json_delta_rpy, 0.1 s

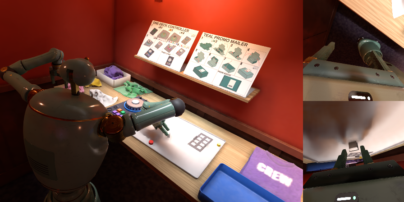R 488 -386 42, 16 -68 -72, 97 23 0, 42. L 367 399 199, 0 1 -100, 0 -100 -1, 110. Base. Camera -504 -637 826, 81 32 -49, 42 -90 11

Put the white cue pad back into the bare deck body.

{"right": {"position": {"x": 0.0, "y": -0.4, "z": 0.1}}}
